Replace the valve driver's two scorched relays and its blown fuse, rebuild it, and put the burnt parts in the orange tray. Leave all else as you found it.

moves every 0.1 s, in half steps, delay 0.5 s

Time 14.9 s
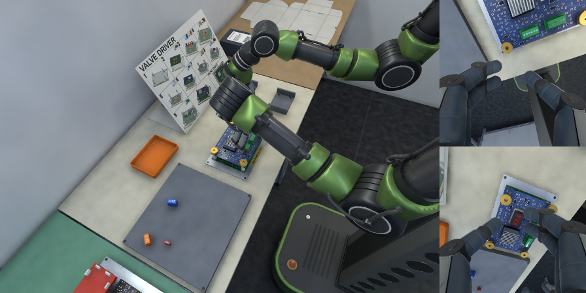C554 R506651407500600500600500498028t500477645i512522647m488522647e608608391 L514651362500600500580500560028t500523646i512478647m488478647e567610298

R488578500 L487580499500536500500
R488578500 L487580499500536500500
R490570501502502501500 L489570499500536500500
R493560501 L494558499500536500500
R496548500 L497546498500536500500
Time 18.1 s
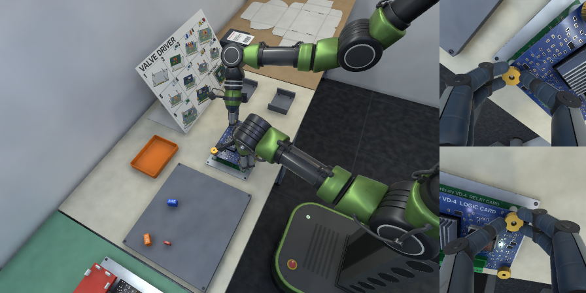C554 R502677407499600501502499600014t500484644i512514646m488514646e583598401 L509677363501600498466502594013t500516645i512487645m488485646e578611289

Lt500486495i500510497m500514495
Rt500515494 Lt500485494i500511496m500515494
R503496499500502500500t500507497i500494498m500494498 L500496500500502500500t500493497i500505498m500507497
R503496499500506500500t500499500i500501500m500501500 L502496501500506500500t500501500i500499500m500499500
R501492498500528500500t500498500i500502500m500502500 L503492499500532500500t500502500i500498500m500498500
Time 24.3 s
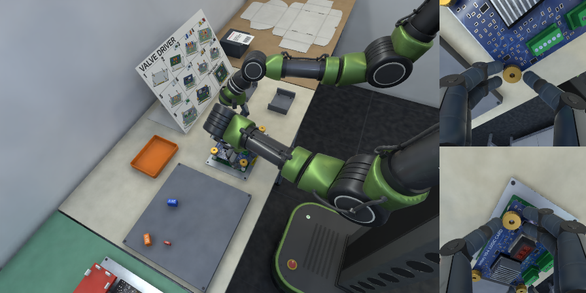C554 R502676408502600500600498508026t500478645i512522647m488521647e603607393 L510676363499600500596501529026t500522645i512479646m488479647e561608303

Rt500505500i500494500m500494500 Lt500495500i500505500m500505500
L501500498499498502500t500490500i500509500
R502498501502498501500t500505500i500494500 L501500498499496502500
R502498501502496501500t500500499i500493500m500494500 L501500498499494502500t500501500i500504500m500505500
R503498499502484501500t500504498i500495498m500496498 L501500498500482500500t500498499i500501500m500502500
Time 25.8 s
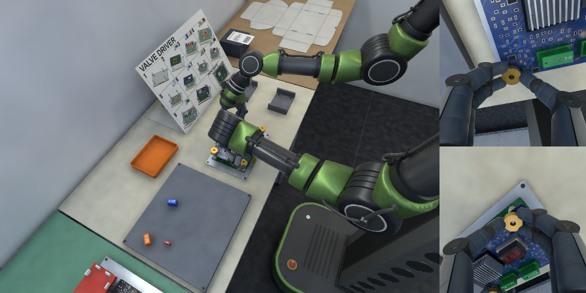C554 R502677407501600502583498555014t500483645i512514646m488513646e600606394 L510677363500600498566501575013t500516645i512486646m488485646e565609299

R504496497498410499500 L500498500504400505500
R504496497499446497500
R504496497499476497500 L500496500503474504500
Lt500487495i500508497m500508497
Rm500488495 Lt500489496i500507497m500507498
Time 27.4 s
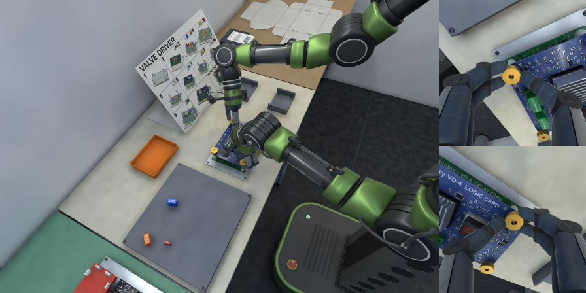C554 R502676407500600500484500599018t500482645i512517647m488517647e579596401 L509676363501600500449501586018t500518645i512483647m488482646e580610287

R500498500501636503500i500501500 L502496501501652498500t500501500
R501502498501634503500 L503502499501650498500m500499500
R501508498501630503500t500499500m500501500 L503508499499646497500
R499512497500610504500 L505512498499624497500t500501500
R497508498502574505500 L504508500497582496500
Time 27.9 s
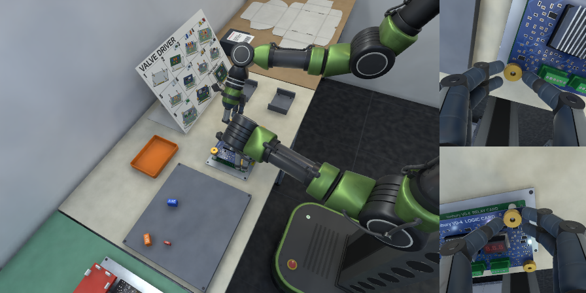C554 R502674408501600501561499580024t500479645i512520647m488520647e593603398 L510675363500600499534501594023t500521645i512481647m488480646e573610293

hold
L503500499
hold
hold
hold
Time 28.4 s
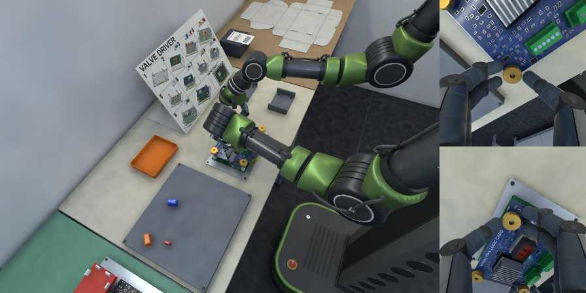C554 R502676408501600500600499506026t500478646i512521647m488521647e603607393 L510676363499600500597501526025t500522645i512479647m488479646e561608303

R504500497498498499500t500505500i500494500m500495500 L501500498502498501500t500493500i500505500m500507500
R504500497498494499500 L499500497502496501500t500490500m500509500
R504500497498494499500t500505500m500495500 L499500497502494501500t500495500i500505500m500504500
R503498499498488499500t500501500i500494500m500494500 L501498498502486501500t500501500i500505500m500505500
R504500497499458497500i500499500m500494500 L500500500500454500500t500495498i500503499m500503499
R504500497501422498500t500505498i500496498m500497498 L500500500500414500500t500488495i500507497m500508497
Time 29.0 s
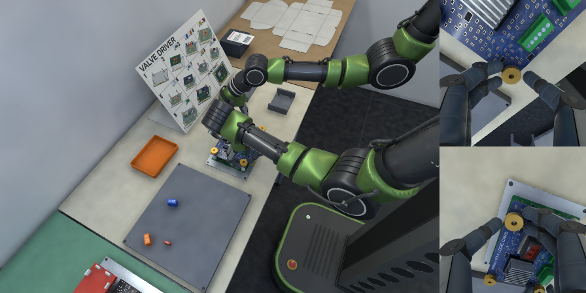C554 R502676408500600501600500495027t500478646i512521647m488521647e604607392 L510676363500600499599500515026t500522645i512479647m488479646e558607305

R503500499500392500500t500513495i500492496m500495497 L502500501500380500500t500485494i500508496m500508496
R501498498499374502500t500519492i500487495m500492496 L502498501500362500500t500485494m500508497
R501498498499366502500t500519492i500487495m500492497 L500498500502354501500t500484494i500509497m500509497
R502496497497364501500 L500498500502350501500t500483493i500510496m500510496
R502496497497362501500 L498498499502348501500t500482493m500511496
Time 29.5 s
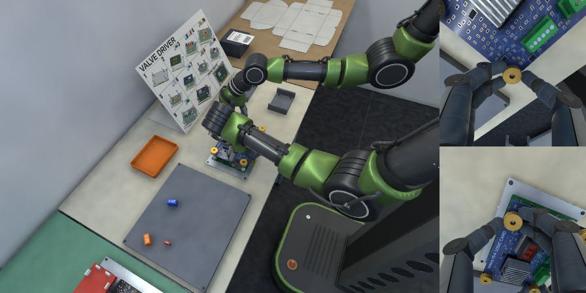C554 R502676407501600500600499503018t500480646i512516648m488515647e603607392 L510676363500600500597500523017t500519646i512484647m488485647e559608304

R504496497497364501500 L498498499502348501500
R504496497497368501500m500492497 L498498499503354504500
R504496497498376499500 L499498497503364504500
R504496497498402499500 L498496499504394505500
R505496496498440499500 L498496499504434505500
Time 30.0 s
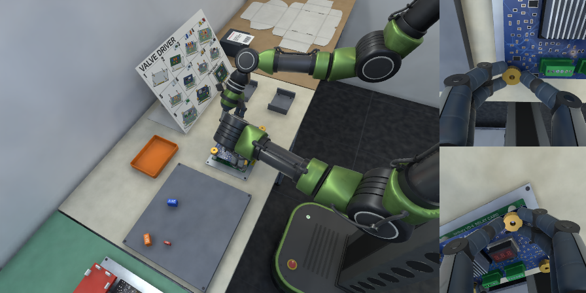C554 R502677407501600502567498574014t500483645i512514646m488512645e596604397 L510677363500600498544501590014t500517645i512485646m488486646e570610295

L500498500503468504500
R504496497498490499500 Lm500513495
Rt500515494i500485494m500490496 Lt500487495i500509498m500511496
L501498498t500489496i500508498m500510496
Rt500514494i500485494m500491496
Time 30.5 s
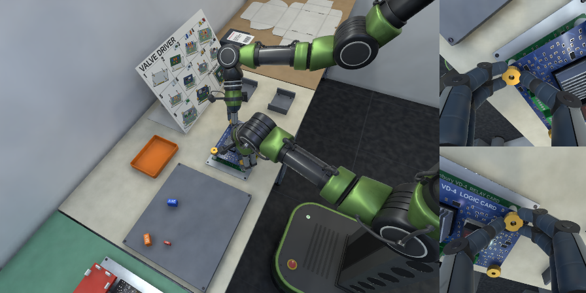C554 R502677407500600502487498599013t500483645i512515646m488513645e581597401 L510676363501600499452502588013t500516645i512485646m488486646e579610288

R502496497500504500500t500507498i500493498m500495499 L501496498500502500500t500495498i500504498m500505498
R502494497500508500500t500499500i500501500m500501500 L501496498500506500500t500500499i500500499m500501500
R502490497500530500500t500498500i500502500m500502500 L501492498500532500500t500501500i500498500m500499500
R501486498500562500500t500497500i500502500m500503500 L501488498500566500500t500502500i500497500m500497500
R501486498500592500500t500497500i500502500m500503500 L503484499500600500500t500503500i500496500m500496500
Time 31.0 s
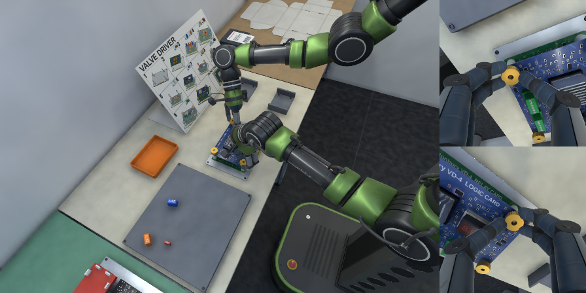C554 R502677407500600500474499597013t500484644i512516647m488513646e578595402 L509676363500600500440500580014t500516645i512484646m488485646e580610287

R500488500500614500500 L503488499500626500500i500498500
R500492500500626500500i500502500m500502500 L504492500502640501500
R500496500499634502500t500499500m500502500 L502496501503648499500
R501498498499636502500t500498500m500502500 L502498501503652499500
R501498498501636503500m500502500 L502498501503652499500m500499500
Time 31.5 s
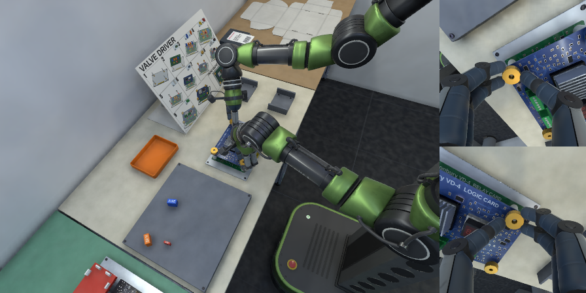C554 R502675407500600501493499600020t500481645i512519647m488517646e581597401 L509675363500600499457501591019t500518645i512482646m488482647e579610287

R500500500501636503500 L503500499501652498500t500501500i500499500
R500506500501634503500 L503508499499650497500m500499500
R498510499500618504500 L504512497499632497500
R497508498502580505500 L504510500499590497500
Lt500501501
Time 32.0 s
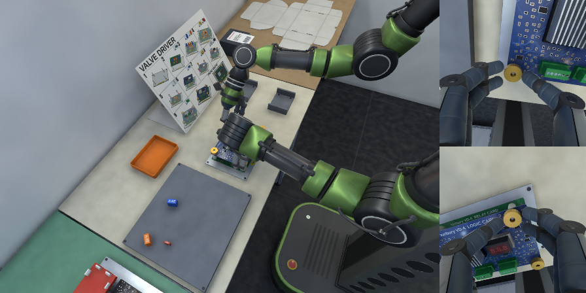C554 R502675407502600500571498570024t500479645i512521647m488520646e595604397 L510675363499600499549502587023t500520645i512480646m488480647e571610294

hold
hold
R504500497
hold
Rt500505500i500494499m500495500 L501498498t500494500i500506501m500505500
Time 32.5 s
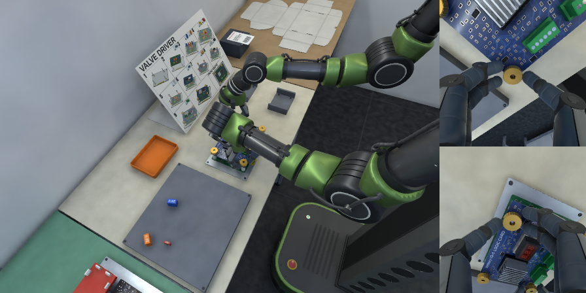C554 R502676408501600499600499500026t500478645i512521647m488521646e603607392 L510676363499600501598501519025t500521645i512479646m488479647e560608304

Rt500510500 L501498498498498499500i500509501
R503500499500498500500i500494499 L501498498498496499500t500494500i500504501m500505500
R503500499500496500500t500498500i500495500m500495500 L501498498498494499500t500499500i500506500m500506500
R503500499500480500500i500499500m500495500 L501498498498478499500t500497499i500503499m500503500
R505500498500448500500t500507498i500496499m500497499 L503498499500442500500t500491496i500507497m500505498
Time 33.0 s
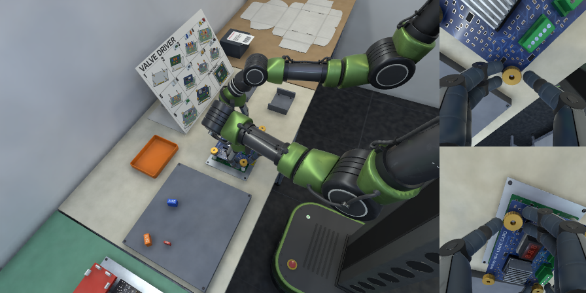C554 R502676407500600500600500496026t500478645i512521647m488521646e604607392 L510676363499600500599500515026t500522646i512479646m488479647e559607305

R503500499500412500500t500516495i500493497m500495498 L503500499500404500500t500484494i500510496m500508496
R501498498500386500500t500522492i500488495m500492496 L503500499500374500500t500480491i500514494m500513494
R502498497500372500500m500491496 L500498500500358500500
R504498497499364502500 L501496498502350501500
R504498497497362501500 L501496498502348501500
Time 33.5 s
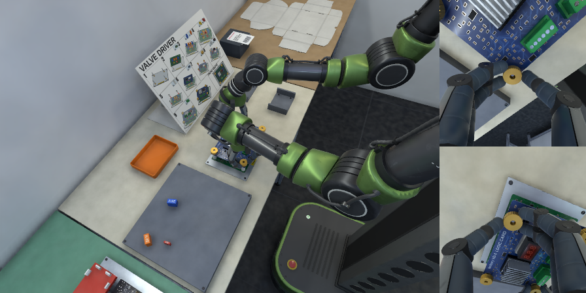C554 R502676407501600500600499502019t500479646i512516647m488514647e604607392 L510676363500600499598500521017t500519647i512485647m488484647e559607305

R504498497497362501500t500518493i500489496 L501496498503348502500
R505496498497364501500 L499498497503350502500
R505496498498370499500 L499496497503358502500
R505496498497380498500 L500496500503370504500
R505496498497412496500 L500496500503406504500
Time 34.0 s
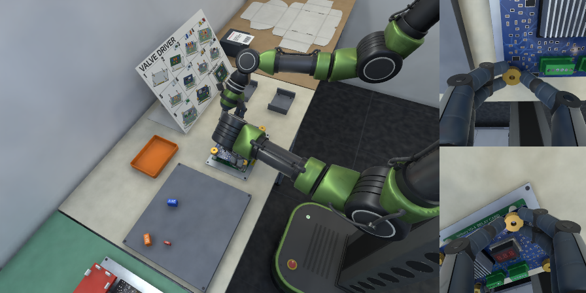C554 R502677407501600502570498571014t500484645i512515646m488514646e598605396 L510676363501600498548501588013t500517645i512487646m488486646e568610297

L500496500503444504500
hold
Rt500516493i500487495m500489496
R503498499500498500500
hold
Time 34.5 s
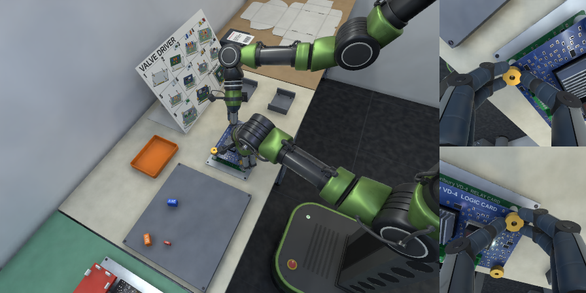C554 R502677407499600501490499600013t500484645i512515646m488514646e583598401 L510676363502600499455502589013t500517645i512487646m488486646e579611288

hold
R503496499500504500500t500513495i500489496m500491497 L500496500502504501500t500486494i500510496m500510496
R503494499500512500500t500505498i500496499m500496499 L500494500500514500500t500495498i500504499m500504499
R503490499500540500500t500499500i500501500m500501500 L503488499500544500500t500501500i500499500m500499500
R503484499500572500500t500498500i500502500m500502500 L503484499500580500500t500502500i500498500m500498500
R503484499500602500500t500497500i500503500m500503500 L503484499500612500500t500503500i500497500m500497500
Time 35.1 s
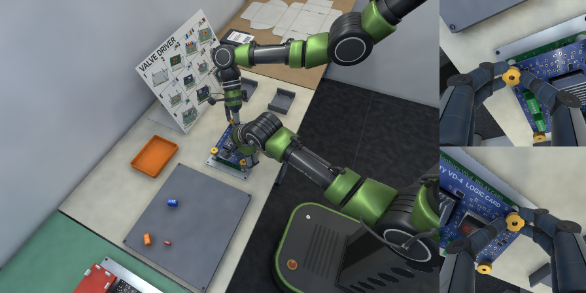C554 R502676407500600500475500597013t500485645i512516646m488515646e578595402 L509676363500600500441500580013t500516645i512487646m488485646e580610287

R503488499500620500500t500497500i500503500m500504500 L504488500502634501500t500503500i500496500m500497500
R500494500499630502500m500503500 L504494500503644499500i500497500m500497500
R500498500499634502500 L503496502503650499500t500502500
R498498499499636502500t500498500 L501498503504652497500t500501500i500497500
R500498500501638503500m500501500 L502498501501652498500m500499500
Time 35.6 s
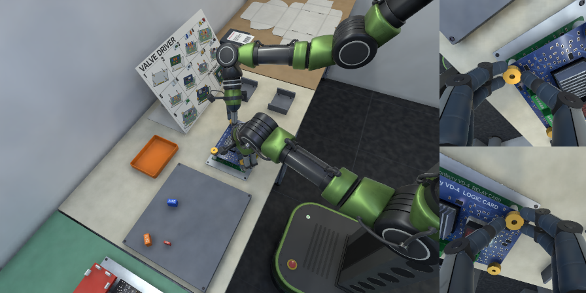C554 R502675407500600501498499600019t500482646i512518647m488517646e581597401 L509675363501600499463501593018t500519645i512485647m488483647e579610287

R501502498501634503500 L503502499499650497500m500499500
R501510498501630503500t500499500 L503510499499644497500
R499510497502604505500 L505510498499616497500
L505508498499572497500
R497502496503530504500 L504502497499534497500
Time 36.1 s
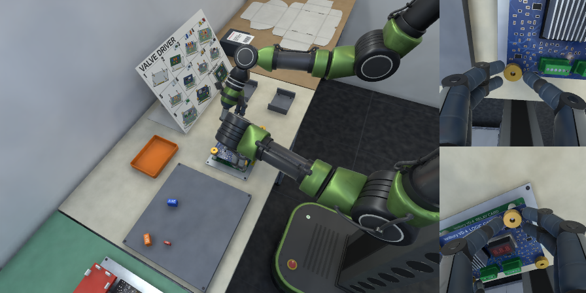C554 R502675408502600500577498564024t500479645i512521647m488520646e596604397 L510674363499600499556501583025t500522645i512481647m488480646e570610295

L503500499
R501500498500504500500 L501500498498504499500
hold
hold
Rt500501500i500498500m500499500 Li500502500m500501500
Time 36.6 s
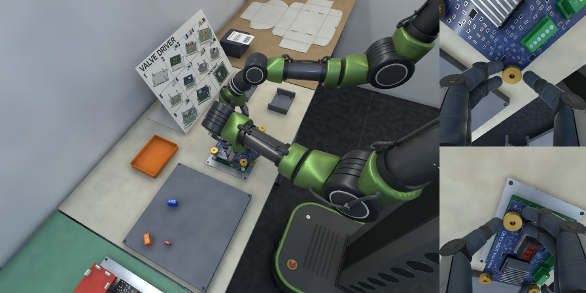C554 R502676408500600500600500498026t500478646i512521647m488521646e604607392 L510676363500600500598500518026t500522645i512479647m488479646e559608304

R503498499500498500500t500505500i500494500m500495500 L502498501500498500500t500491500i500506500m500505500
R503498502500496500500 L502498501501496503500t500490500
R503498502500494500500t500505500i500494500m500495500 L502498501501494503500t500495500i500506500m500505500
R502498501500488500500t500501500i500499499m500495500 L502498501501486503500t500501499i500501499m500505500
R503498499500458500500t500500499m500495500 L500500500500454500500t500497499i500503499m500501500
R503498499500424500500t500505498i500495498m500498499 L500500500500414500500t500490496i500507497m500504498
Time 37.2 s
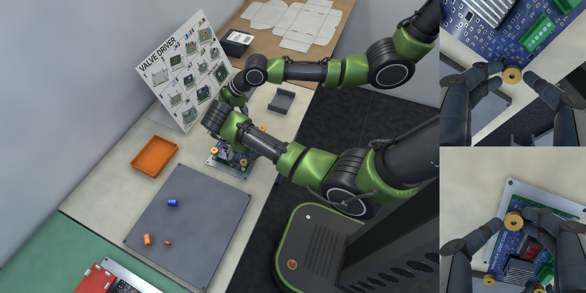C554 R502676407500600500600500495026t500478646i512521647m488521647e604607392 L510676363501600500599500514026t500522645i512479647m488479646e558607305

R503498499500392500500t500512496i500490497m500495498 L502500501500380500500t500483494i500511496m500509496
R501498498499374502500t500516494i500488496m500493496 L502498501500362500500t500479491i500513495m500513494
R502498497499366502500t500517494m500492497 L500498500502352501500t500481492i500511496
R502496497497364501500t500518493i500490496m500491496 L500498500502350501500m500514495
R504496497497362501500i500489496m500490496 L501496498502348501500
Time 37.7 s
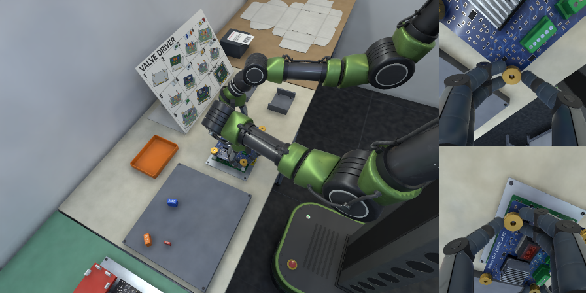C554 R502676408501600500600499503018t500480646i512517647m488515647e603607392 L510676363499600500597501523018t500519646i512484647m488484647e559608304

R504496497497362501500 L501498498502350501500
R504496497498368499500t500517493 L501498498503354502500
R505496498498376499500 L501498498503364504500
R505496498497402498500 L500496500504394505500
R505496498497438496500 L502496501504434505500
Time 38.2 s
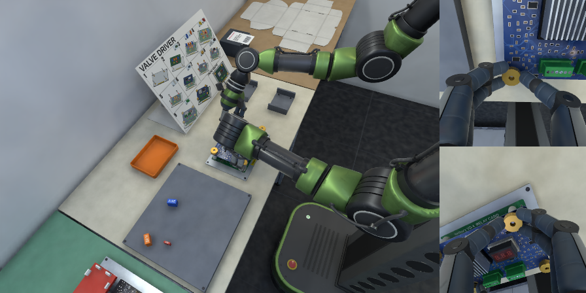C554 R502676408501600501567499574013t500483645i512513646m488513646e596604397 L510676363500600498544502590014t500516645i512486646m488484646e570610295

L502496501503468504500
hold
hold
R504498497500500500500
hold
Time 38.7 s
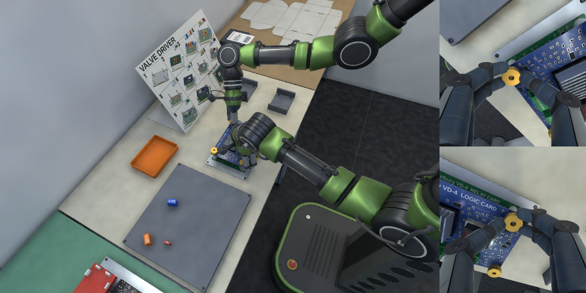C554 R502676407499600501488499599013t500483645i512513646m488513646e581597401 L509676363501600499452502588013t500516645i512486646m488484646e579610288

hold
hold
Ri500487495
hold
hold
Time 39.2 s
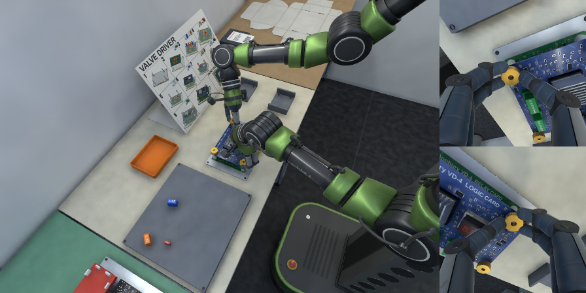C554 R502676407500600500475500597013t500484645i512514646m488514646e577595402 L509676363500600500441500580013t500515645i512486646m488484646e580610287

L504496500
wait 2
R505496498500504500500t500511496i500491497m500492497 L503494499500504500500t500488496i500508497m500510496
R504494500500512500500t500503499i500497499m500498499 L504492500500512500500t500497499i500502499m500503499
R504488500500542500500t500499500i500501500m500501500 L504488500500544500500t500501500i500499500m500499500
R503484499500574500500t500498500i500502500m500502500 L504484500500580500500t500502500i500498500m500498500
R503484499500602500500t500497500i500503500m500503500 L504484500500612500500t500503500i500497500m500497500
R503488499500620500500t500497500i500503500m500503500 L504488500501632498500t500503500i500497500m500496500
R503494499499632502500t500497500m500503500 L503496502503644499500t500502499m500497500
R500498500499636502500t500498500i500503500 L501496503503650499500i500497500
R498498499499638502500i500503500m500502500 L501498503503652499500t500501500
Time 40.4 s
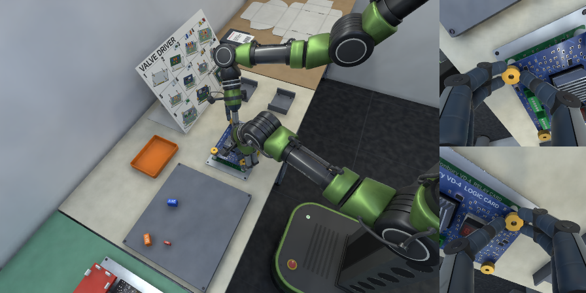C554 R502676407500600500486500599017t500482645i512515647m488516646e579596402 L509676363500600499451501587017t500518646i512484647m488483647e580610287

R498498499501636503500 L502498501501652498500
R500502500501634503500 L503504499499650497500t500501501
R501508498502630505500m500501500 L504510497499646497500t500501500
R498510499502604505500 L505512496499616497500
R497506496502564505500 L505508496497572496500
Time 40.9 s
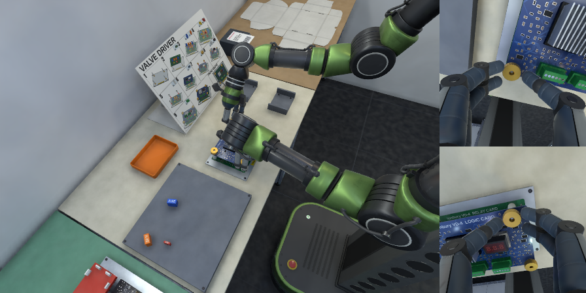C554 R502674408502600500563499577024t500478645i512519647m488519646e593603398 L510674363499600499538502592024t500521645i512480647m488479647e573610293

hold
R501500498
R503500499500504500500
hold
L501500498500500500500
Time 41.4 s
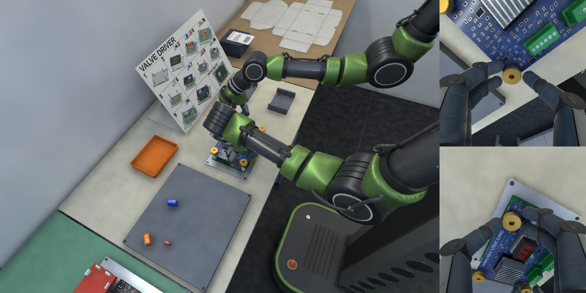C554 R502676408501600500600499504026t500478645i512521647m488521646e603607393 L510676363499600501597501524026t500522645i512479647m488479647e560608303

hold
Ri500499500 Li500501500m500501500
R501498498500498500500t500505500i500495500m500491500 Lt500491500i500505500m500505500
R501498498502496501500m500490500 L500500500502498501500t500490500
Ri500495500m500495500 L498500499502496501500t500495500i500505500m500505500
R500498500502494501500t500499500i500494500m500499500 L499500497502494501500t500501500i500505500m500505500
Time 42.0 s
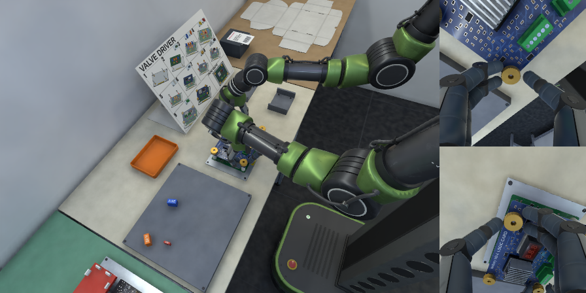C554 R502676408500600500600500495026t500478645i512521647m488521646e604607392 L510676363500600500599500515026t500522645i512479647m488479647e559607305

R501498498500472500500t500502499i500499499m500498499 L498500499500468500500t500495498i500503499m500503499
R501500498500436500500t500508497i500495498m500493498 L500500500500430500500t500487495i500507497m500507497
R503500499500402500500t500514495i500492496m500489496 L502500501500392500500t500481493i500509496m500509496
R501498498500380500500i500491497 L500498500500368500500t500481492i500511496m500510496
R501498498500370500500t500514495i500491497 L500498500502356501500t500481492m500511496
R501498498497364501500t500515494i500491497m500490496 L498498499502350501500
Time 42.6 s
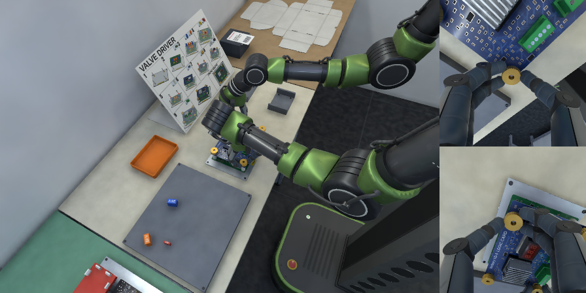C554 R502676408500600500600500497018t500481646i512517647m488516647e604607392 L510676363500600500599500516017t500518646i512484647m488483647e559607305

R501498498497362501500t500517493i500490496m500488496 L498498499502348501500t500482493i500510496
R503498499497362501500 L498498499502348501500
R503496499497366501500 L498498499503352502500
R504496497498372499500m500488495 L499498497503360504500
R504496497498388499500 L498498499503378504500
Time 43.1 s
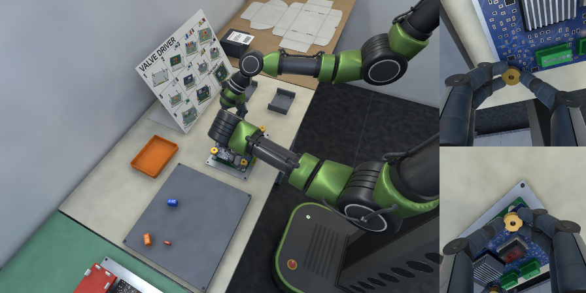C554 R502676407501600501584499554014t500482645i512514646m488513646e599606395 L510676363500600499568501573014t500516645i512486646m488485646e566609298

R504496497498424499500 L500498500503416504500
hold
R503496499499484497500t500515494m500488495
Rt500510497i500493498m500491497
hold
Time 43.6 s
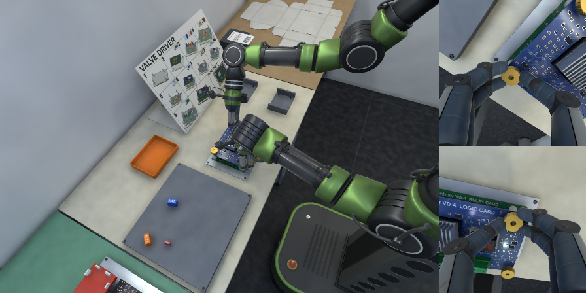C554 R502676407499600501508499600013t500483645i512514646m488513646e585599400 L509676363501600498474502596013t500516645i512486646m488485646e577611289

Rt500510496
Rt500507497i500495498m500494497 Lt500489496i500508497m500509497
R501496498500504500500t500502499i500499499m500498499 L501496498502504501500t500497499i500502499m500502499
R501494498500516500500t500499500i500501500m500501500 L503494499500518500500t500501500i500499500m500499500
R501490498500548500500t500498500i500502500m500502500 L503490499500552500500t500502500i500498500m500498500
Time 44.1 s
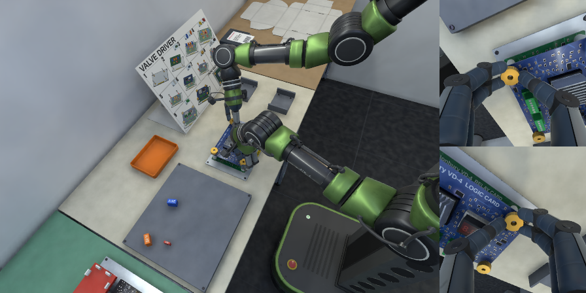C554 R502676407500600500475500597014t500484645i512515646m488513646e578595402 L509676363500600499441501581013t500515645i512485646m488484646e579610287

R501486498502580501500t500496500i500503500m500503500 L503486499500586500500t500503500i500497500m500497500
R503486499502606501500i500503500m500503500 L503486499500618500500t500503500i500496500m500496500
R503490499499622502500t500497500i500503500 L503490499502636501500t500503500i500497500m500496500
R501494498499630502500t500499500m500504500 L503494502503646499500t500502499m500498500
R501498498499634502500 L502496501503650499500t500501499
R501498498499636502500i500501500 L501496503503652499500
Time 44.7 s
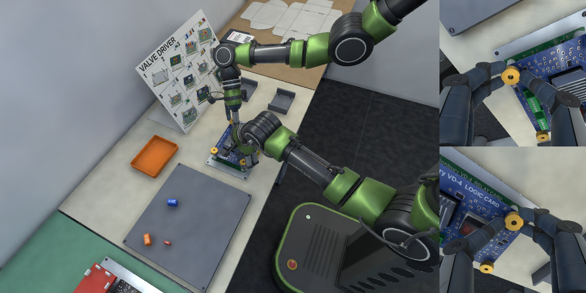C554 R502676407500600500483500599018t500482645i512517646m488516647e579596402 L509676363500600499448501585017t500517646i512483646m488482647e579610287

R500500500501636503500 L500498500501652498500t500501500
R500504500501634503500i500501500 L503504499501648498500
R499510497501628503500 L503510499499642497500
R499510497500596504500 L504510497499608497500i500499500
R499506497502558505500
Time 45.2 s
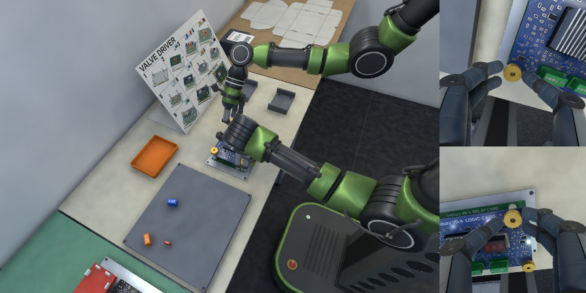C554 R502674407501600501559499581025t500478645i512520646m488520647e594604398 L510674363499600499532501595025t500521645i512480646m488479647e572610293

L503502499
R501500498 L503500499498510499500
L503500499
hold
Rt500501500i500498500m500497500 Lt500499501i500502500m500503500
